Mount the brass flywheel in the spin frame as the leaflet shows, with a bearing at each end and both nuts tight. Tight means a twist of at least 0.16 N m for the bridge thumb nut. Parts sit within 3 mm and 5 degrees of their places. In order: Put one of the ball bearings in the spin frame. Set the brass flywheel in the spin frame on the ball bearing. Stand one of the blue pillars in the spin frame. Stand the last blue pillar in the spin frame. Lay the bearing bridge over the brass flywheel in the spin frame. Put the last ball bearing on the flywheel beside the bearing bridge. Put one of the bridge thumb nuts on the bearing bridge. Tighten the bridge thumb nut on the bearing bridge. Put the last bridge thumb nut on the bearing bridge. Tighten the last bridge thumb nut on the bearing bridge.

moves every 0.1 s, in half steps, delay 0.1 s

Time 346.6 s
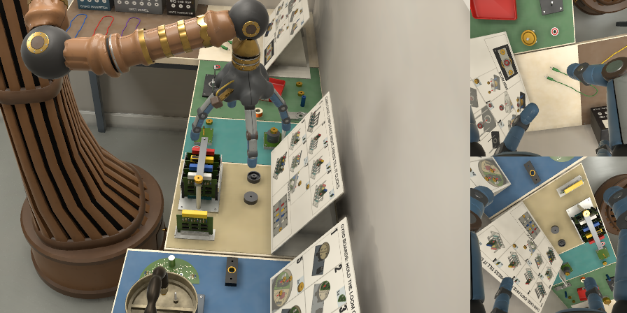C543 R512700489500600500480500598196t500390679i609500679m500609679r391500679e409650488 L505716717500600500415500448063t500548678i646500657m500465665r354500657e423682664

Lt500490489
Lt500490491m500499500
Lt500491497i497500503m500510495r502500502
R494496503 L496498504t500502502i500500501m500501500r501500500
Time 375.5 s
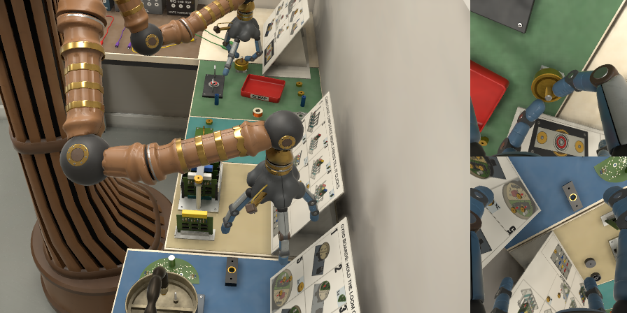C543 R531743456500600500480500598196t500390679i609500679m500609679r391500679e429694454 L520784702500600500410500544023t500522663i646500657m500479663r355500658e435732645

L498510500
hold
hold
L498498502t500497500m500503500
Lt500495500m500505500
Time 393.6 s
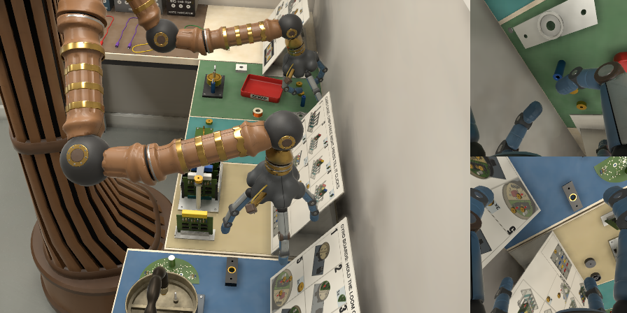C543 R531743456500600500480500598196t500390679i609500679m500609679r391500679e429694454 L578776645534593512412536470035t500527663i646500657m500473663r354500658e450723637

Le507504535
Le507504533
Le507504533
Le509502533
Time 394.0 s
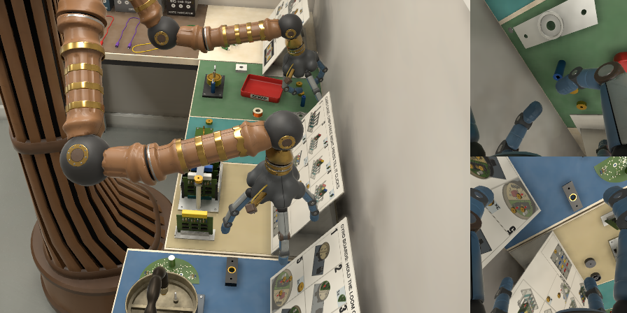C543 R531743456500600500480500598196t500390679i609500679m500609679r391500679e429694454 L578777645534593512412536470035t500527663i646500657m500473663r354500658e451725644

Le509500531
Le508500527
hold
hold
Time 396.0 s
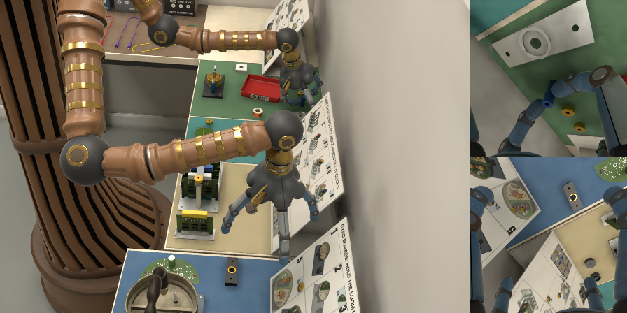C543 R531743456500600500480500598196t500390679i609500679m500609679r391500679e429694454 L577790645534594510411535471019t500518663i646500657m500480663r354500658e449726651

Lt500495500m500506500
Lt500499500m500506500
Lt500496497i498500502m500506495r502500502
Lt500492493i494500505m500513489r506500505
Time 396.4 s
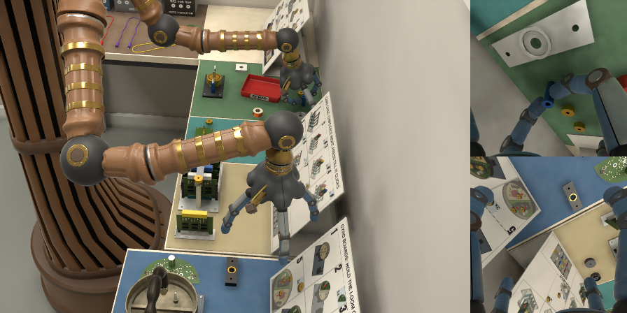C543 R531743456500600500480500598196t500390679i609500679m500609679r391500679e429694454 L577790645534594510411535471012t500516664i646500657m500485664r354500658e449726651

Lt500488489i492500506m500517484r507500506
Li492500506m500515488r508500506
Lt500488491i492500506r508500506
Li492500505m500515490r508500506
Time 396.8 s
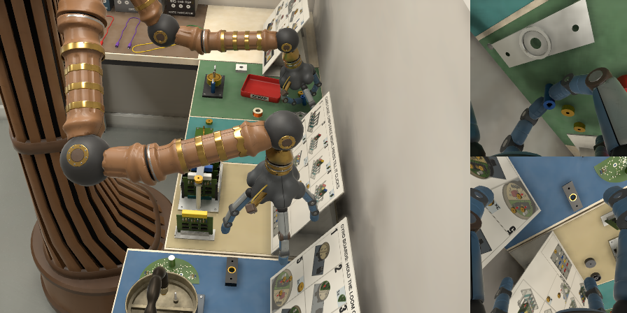C543 R531743456500600500480500598196t500390679i609500679m500609679r391500679e429694454 L577790645534594510411535471009t500515662i638500664m500486661r362500664e449726651

Li492500505r508500505
Li492500505r508500505
Li493500504r508500505
Li493500504r508500505
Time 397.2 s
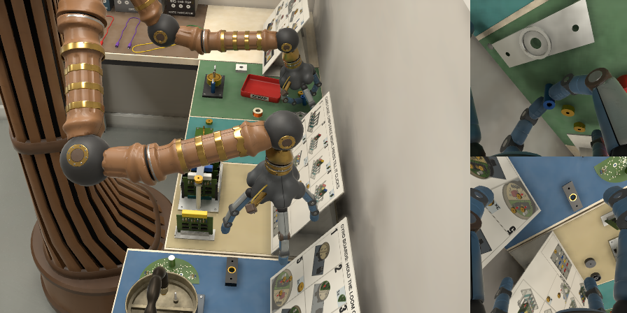C543 R531743456500600500480500598196t500390679i609500679m500609679r391500679e429694454 L577790645534594510411535471009t500515662i627500670m500486661r373500671e449726651

L498496502i493500504r508500504
hold
Li495500503
Lt500488491i495500503r504500502
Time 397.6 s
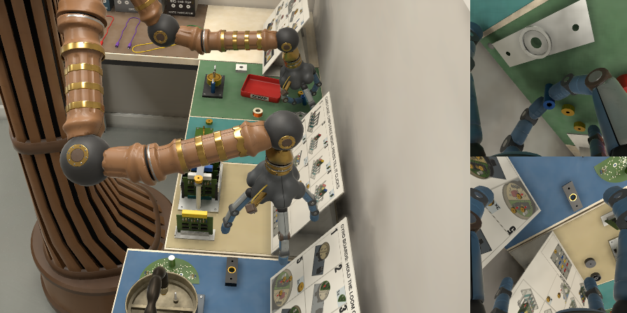C543 R531743456500600500480500598196t500390679i609500679m500609679r391500679e429694454 L577790645534594510411535471009t500514662i620500674m500486661r381500675e449726651

hold
hold
L496472502
L494446501500502500500
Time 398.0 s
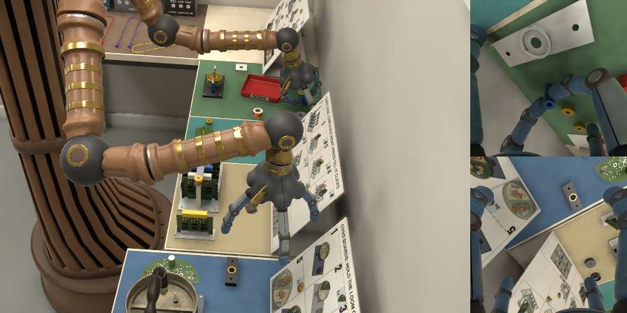C543 R531743456500600500480500598196t500390679i609500679m500609679r391500679e429694454 L577788645534594510411535471009t500514662i617500677m500486661r384500677e449726651

L478424498500510504500
L456418498499522508500
L430434496497534512500
L408460494499544516500
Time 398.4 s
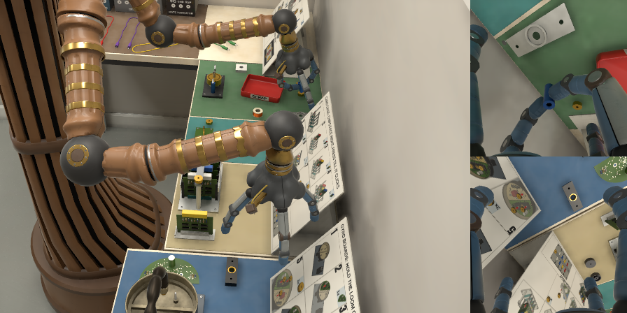C543 R531743456500600500480500598196t500390679i609500679m500609679r391500679e429694454 L568772644531595504406531485009t500514662i617500677m500486662r384500677e445729652

L398478495500554520500
L400490497500562520500
L411496506502568518500
L424498515505572516500
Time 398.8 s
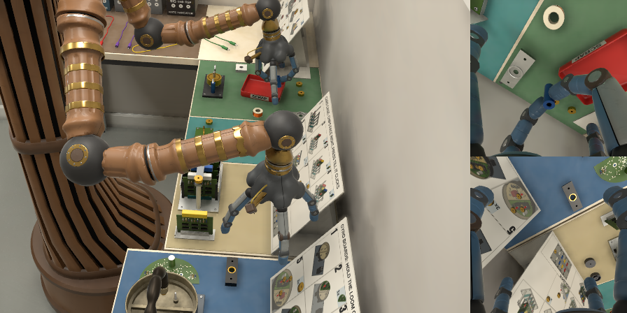C543 R531743456500600500480500598196t500390679i609500679m500609679r391500679e429694454 L547769643519598495406519530009t500514662i617500677m500486662r384500677e435733656

L441498527505574514500
L453498530505576512500
L459500532507574511500
L461500531507570507500
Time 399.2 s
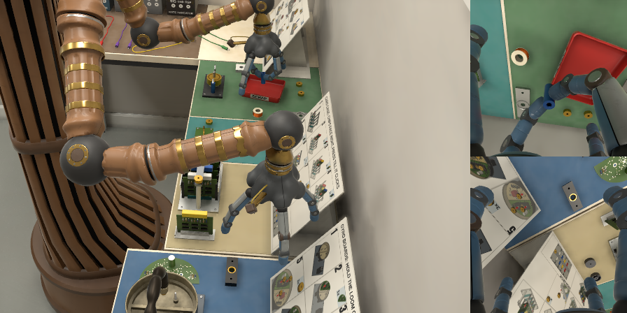C543 R531743456500600500480500598196t500390679i609500679m500609679r391500679e429694454 L535768648506599492436510576009t500514662i617500677m500486662r384500677e433734660

L472500524506546505500
L485500511502522502500
L493498505502512502500t500488490i499500500m500514490
L493498505502508502500
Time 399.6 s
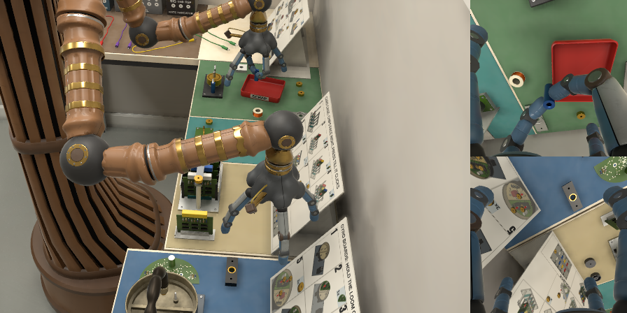C543 R531743456500600500480500598196t500390679i609500679m500609679r391500679e429694454 L532769651503600493456507589009t500514662i617500677m500486662r384500677e432735661

L493498507502508502500
L493498507500510500500
L493496505500510498500e501500514
L493498505502510500500e501498530
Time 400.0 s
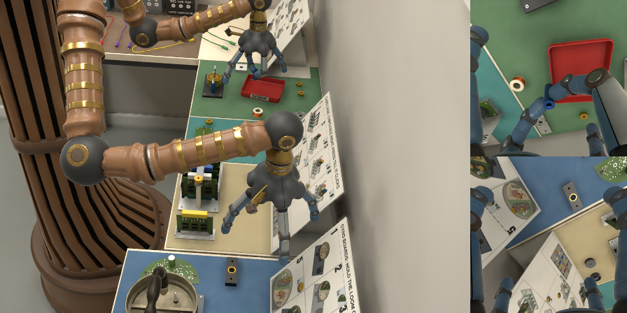C543 R532743456500600500480500598196t500390679i609500679m500609679r391500679e429694454 L531768652502600494463506593009t500514662i615500677m500486662r384500677e432735662

L491500507502508500500e503498536
L491500505500508500500e503498534
L491500505500510500500e503498530
L493498507500510502500e503496528
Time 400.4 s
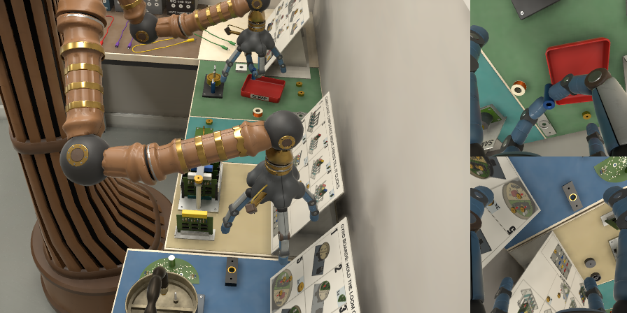C543 R531743456500600500480500598196t500390679i609500679m500609679r391500679e429694454 L529768653502600496470505595009t500514662i616500677m500486662r384500677e431735670

L491498505500510502500e504496526
L491500505500510500500e502496524
L491500507500512500500e502498526
L487498513500518500500e501496534
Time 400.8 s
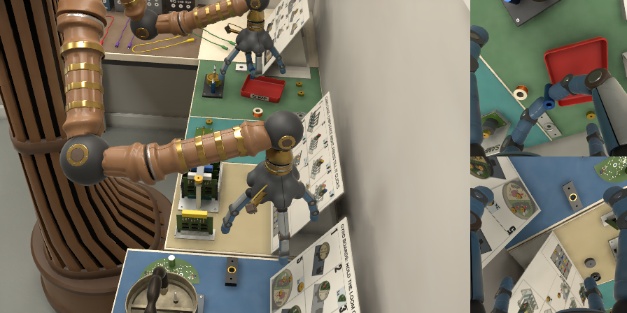C543 R531743456500600500480500598196t500390679i609500679m500609679r391500679e429694454 L528769655501600496478504597009t500514662i616500677m500486662r384500677e431734676

L483498515500526500500e496496542
L480498516502528500500e496494542
L478500516502528502500e494494540
L476500518502530502500e493494537
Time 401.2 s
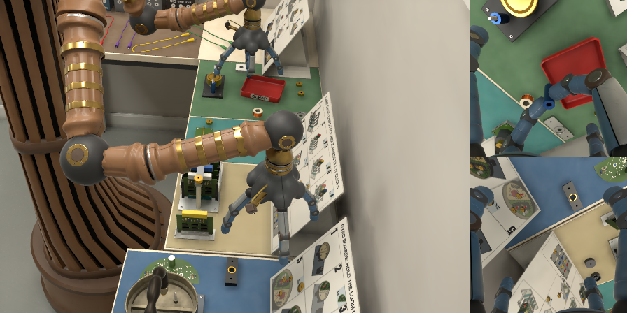C543 R531743456500600500480500598196t500390679i609500679m500609679r391500679e429694454 L524769658500600497499503600009t500514662i616500677m500486662r384500677e429734684

L472498524502536500500e486496541
L465498527500544500500e480496544
L461498531500548500500e474496542
L457498534502552500500t500487489m500514491e470496542
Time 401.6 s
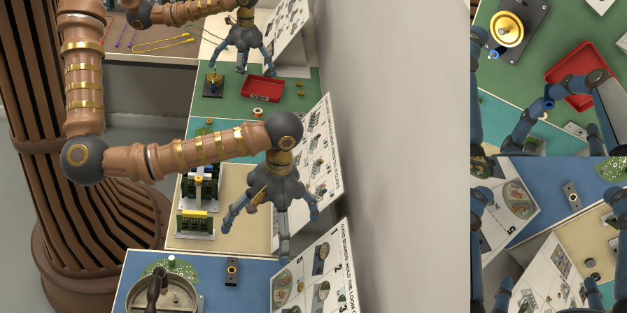C543 R531743456500600500480500598196t500390679i609500679m500609679r391500679e429694454 L517769663500600499531501595009t500514662i616500677m500486662r384500677e423733692

L454498538502556500500e464496539
L452500540500556502500e461496537
L452500540500554502500e463490551
L452500540500554502500e468474584
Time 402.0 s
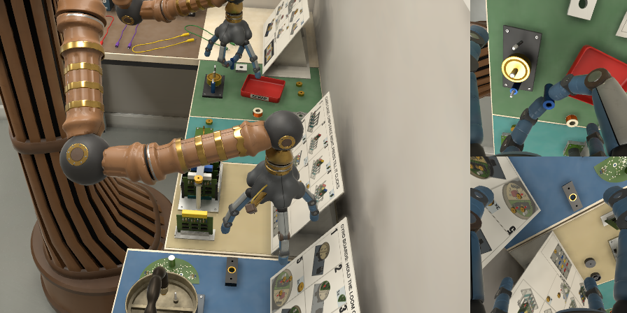C543 R531743456500600500480500598196t500390679i609500679m500609679r391500679e429694454 L507769671501600500567500574009t500514662i616500677m500486662r384500677e413733701

L448498546500558502500e467464597
L443498549500564502500
L452504542498556502500e466456585
L467512527498538502500e483454577
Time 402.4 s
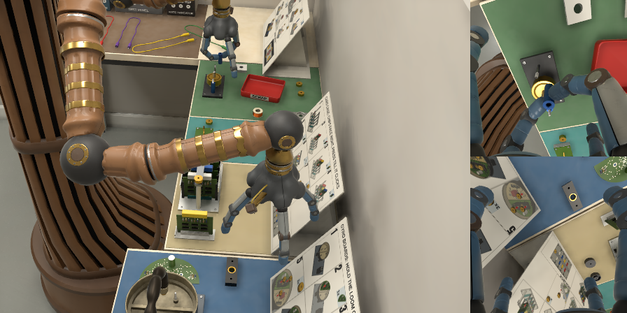C543 R531743456500600500480500598196t500390679i609500679m500609679r391500679e429694454 L496769680500600500593500537009t500514662i616500677m500486662r384500677e403724722

L483512515500518502500e497466552
L493504507500506502500
hold
hold
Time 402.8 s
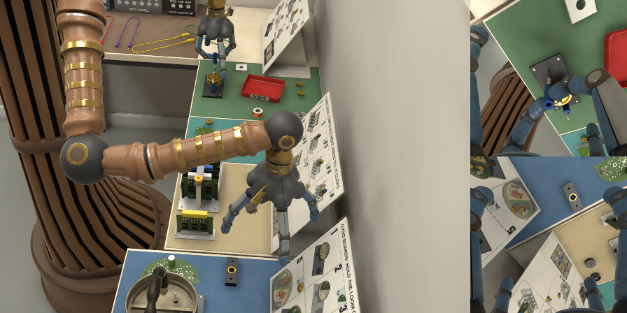C543 R532743456500600500480500598196t500390679i609500679m500609679r391500679e429694454 L494771682499600500596501529009t500514662i616500677m500486662r384500677e403720728

L498500502
L498506504e501494508
L498514504500500498500e503488516
L500518502e504486520
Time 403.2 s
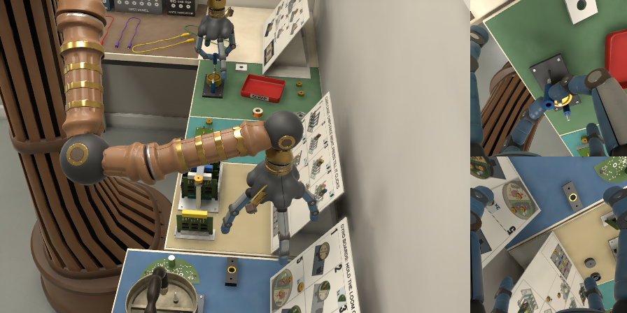C543 R531743456500600500480500598196t500390679i609500679m500609679r391500679e429694454 L494772682500600500596500529009t500514662i616500677m500486662r384500677e403718730

L498522502e507488517
L498534502e499494506
L498546502
L498550500
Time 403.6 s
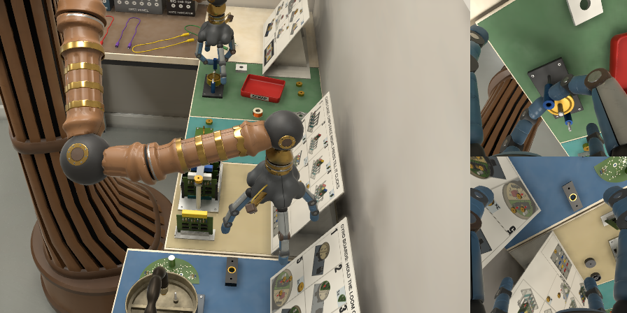C543 R531743456500600500480500598196t500390679i609500679m500609679r391500679e429694454 L494780682500600500596500529009t500514662i616500677m500486662r384500677e403717732

L498548502
L498534502
L498518500
L498508500
